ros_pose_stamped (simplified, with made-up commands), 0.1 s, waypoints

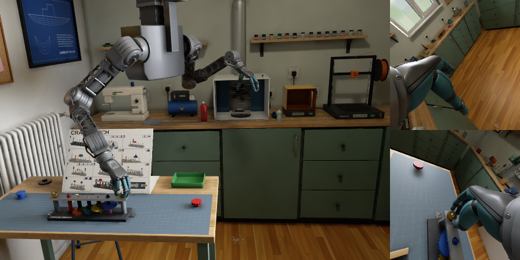R 272 -568 101, 0 -1 -100, 100 -8 0, 20, tips 6 30 123, 24 67 125, 6 62 123, -10 43 55. L 303 438 354, 0 0 -100, -100 0 0, 96, tips 15 12 123, 21 -106 124, 4 -106 125, -13 -107 122. Base. Camera 1162 -1284 660, -57 78 -28, 81 58 -5
right_pose: {position: {x: 0.2717, y: -0.5682, z: 0.1007}, orientation: {x: 0.736, y: 0.676, z: -0.002, w: 0.005}}
right_gripper: {position: 0.0196}
right_thumb: {thumb_x: 0.0060, thumb_y: 0.0298, thumb_z: 0.1226}
right_index: {index_x: 0.0242, index_y: 0.0670, index_z: 0.1251}
right_middle: {middle_x: 0.0058, middle_y: 0.0617, middle_z: 0.1232}
right_ring: {ring_x: -0.0099, ring_y: 0.0429, ring_z: 0.0554}
left_pose: {position: {x: 0.3029, y: 0.4382, z: 0.3535}, orientation: {x: 0.707, y: -0.707, z: 0.000, w: 0.001}}
left_gripper: {position: 0.0960}
left_thumb: {thumb_x: 0.0150, thumb_y: 0.0120, thumb_z: 0.1231}
left_index: {index_x: 0.0211, index_y: -0.1057, index_z: 0.1242}
left_middle: {middle_x: 0.0040, middle_y: -0.1062, middle_z: 0.1253}
left_ring: {ring_x: -0.0126, ring_y: -0.1069, ring_z: 0.1215}
base: {forward: 0.0000, left: 0.0000, turn_left: 0.000}

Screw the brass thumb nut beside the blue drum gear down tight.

right_pose: {position: {x: 0.2711, y: -0.5648, z: 0.0990}, orientation: {x: 0.735, y: 0.678, z: -0.003, w: 0.002}}
right_gripper: {position: 0.0431}
right_thumb: {thumb_x: 0.0157, thumb_y: 0.0171, thumb_z: 0.1239}
right_index: {index_x: 0.0242, index_y: 0.0746, index_z: 0.1251}
right_middle: {middle_x: 0.0058, middle_y: 0.0765, middle_z: 0.1244}
right_ring: {ring_x: -0.0099, ring_y: 0.0400, ring_z: 0.0629}
left_pose: {position: {x: 0.3028, y: 0.4388, z: 0.3532}, orientation: {x: 0.707, y: -0.707, z: 0.000, w: 0.000}}
base: {forward: 0.0001, left: -0.0001, turn_left: 0.000}
